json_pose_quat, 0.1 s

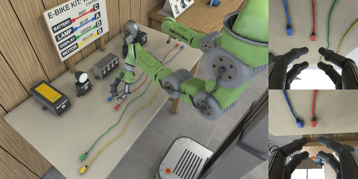R 522 -504 939, -4 -72 -70, 100 -5 0, 20, tips 18 -18 146, 18 18 146, -18 18 147, -18 -18 147. L 520 193 939, -1 62 -79, -100 -1 0, 21, tips 18 19 147, 18 -18 146, -18 -18 147, -18 18 147. Base. Camera 75 649 1713, 39 -53 -75, -80 -59 0
{"right": {"position": [0.522, -0.504, 0.939], "rotation": [0.267, 0.666, 0.636, -0.284], "gripper": 0.020, "thumb": [0.018, -0.018, 0.146], "index": [0.018, 0.018, 0.146], "middle": [-0.018, 0.018, 0.147], "ring": [-0.018, -0.018, 0.147]}, "left": {"position": [0.520, 0.193, 0.939], "rotation": [0.230, -0.670, 0.666, 0.234], "gripper": 0.021, "thumb": [0.018, 0.019, 0.147], "index": [0.018, -0.018, 0.146], "middle": [-0.018, -0.018, 0.147], "ring": [-0.018, 0.018, 0.147]}, "base": [0.000, 0.000, 0.000]}

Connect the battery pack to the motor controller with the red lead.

{"right": {"position": [0.523, -0.514, 0.914], "rotation": [0.268, 0.666, 0.636, -0.283], "middle": [-0.018, 0.019, 0.147], "ring": [-0.018, -0.019, 0.147]}, "left": {"position": [0.520, 0.209, 0.915], "rotation": [0.230, -0.670, 0.666, 0.233], "thumb": [0.018, 0.018, 0.146], "index": [0.018, -0.019, 0.146]}}
